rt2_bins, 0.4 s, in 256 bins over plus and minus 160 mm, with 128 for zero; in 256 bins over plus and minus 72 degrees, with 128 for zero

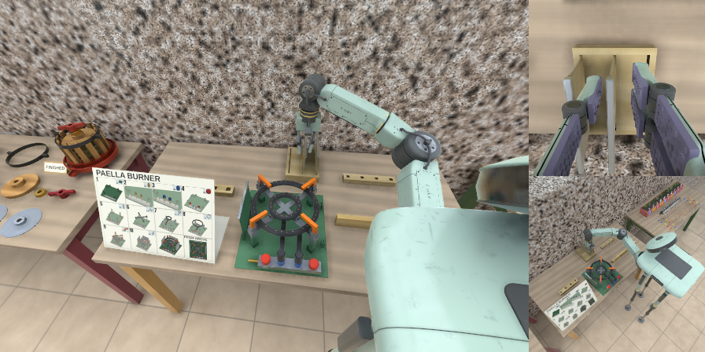R 729 270 191, -1 0 -100, -2 100 0, 28. Base. Camera -10 300 785, 68 13 -72, 15 -99 -3

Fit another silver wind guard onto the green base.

0 131 125 128 128 128 128 196 128 128 128
